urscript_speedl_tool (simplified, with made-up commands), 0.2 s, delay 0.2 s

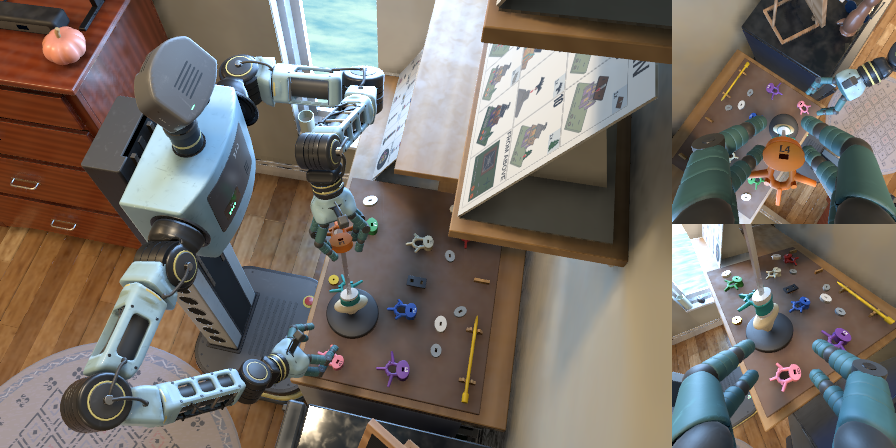R -148 1326 449, 53 64 55, 72 0 -70, 59, tips 19 -38 131, 19 37 131, -19 37 131, -19 -37 131. L -72 1076 568, 13 91 -38, -95 0 -33, 35, tips 19 25 131, 19 -25 131, -19 -28 131, -19 28 131. Base. Camera 2257, -7 87 50, 100 8 0

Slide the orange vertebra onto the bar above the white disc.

right: speedl(in_tool([0.000, 0.000, 0.000, 0.00, 0.00, 0.00]), a=5)
right: rq_move(121)
right: set_thumb([0.000, 0.000, 0.000])
right: set_index([0.000, 0.000, 0.000])
right: set_middle([0.000, 0.000, 0.000])
right: set_ring([0.000, 0.000, 0.000])
left: speedl(in_tool([-0.008, 0.000, 0.019, 0.00, 0.00, 0.00]), a=5)
left: rq_move(176)
left: set_thumb([0.000, 0.000, 0.000])
left: set_index([0.000, 0.000, 0.000])
left: set_middle([0.000, 0.005, -0.002])
left: set_ring([0.000, 0.000, -0.005])
set_base([0.000, 0.000, 0.00])
